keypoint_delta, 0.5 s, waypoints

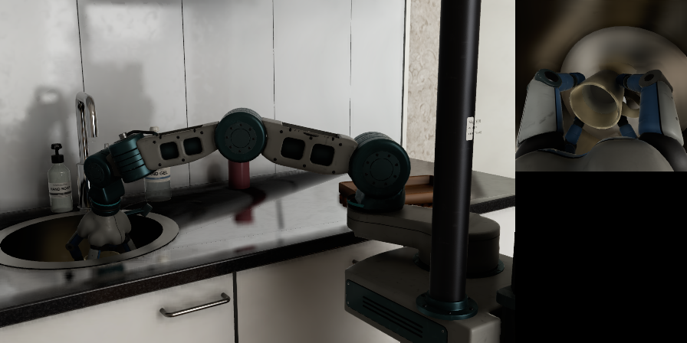R -352 474 1244, -18 94 28, -16 26 -95, 73, tips 0 -49 157, 46 0 157, 0 43 157, -46 0 157. Camera 1286, 0 20 98, 100 2 0

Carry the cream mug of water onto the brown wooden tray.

R546326453498504486503497514t500522494i465500487m500468487r534500487
